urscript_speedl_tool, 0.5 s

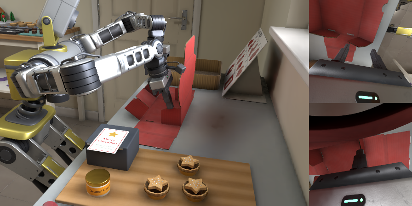R 63 400 897, 33 94 4, -25 13 -96, 0. L 10 362 1150, 0 100 -1, -96 0 29, 64. Base. Camera 480, 1 40 92, 100 -2 0

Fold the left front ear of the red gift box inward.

speedl(in_tool([0.000, 0.000, 0.000, 0.00, 0.00, 0.00]), a=5) # right
rq_move(255) # right
speedl(in_tool([0.002, -0.010, 0.056, 0.00, 0.00, 0.00]), a=5) # left
rq_move(107) # left
set_base([0.000, 0.000, 0.000])
